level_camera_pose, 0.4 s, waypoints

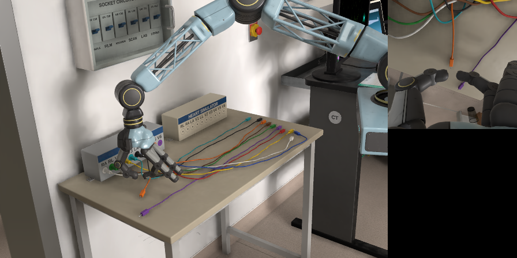R -215 733 1381, 3 100 -8, 97 -5 -22, 16, tips 0 -21 158, 30 123 159, 0 18 160, -30 123 158. Base. Camera 799, -2 38 92, 100 6 0
R446683595503600492597495478016t500500500i500500500m500500500r500500500 B500500500

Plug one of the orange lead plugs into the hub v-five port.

R447699597503600492597496476016i500502498m500501500r500502499
